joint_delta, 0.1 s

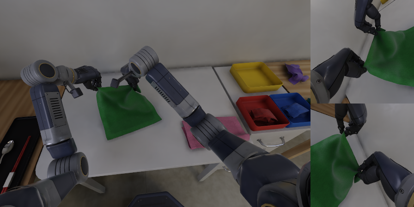R joints -5 53 -36 78 18 -82 5, 589 47 911, 15 -10 -98, 81 58 6, 0, tips 15 33 123, 22 47 125, 2 46 125, -13 46 122, -28 49 109. L joints 11 39 1 90 32 -91 -47, 587 202 909, 24 0 -97, -70 69 -18, 0, tips 15 -39 125, 21 -51 126, 3 -50 125, -12 -47 122, -28 -49 110. Torso joints 516. Base. Head -6 52. Camera 109 -6 1370, 62 -6 -78, -10 -100 0

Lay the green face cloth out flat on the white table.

R515503493455539562452500t504532485i496482490m503491495r500500500l500500500 L495495499478484529506500t504464481i498523489m501510495r500500500l500499500 B500500500
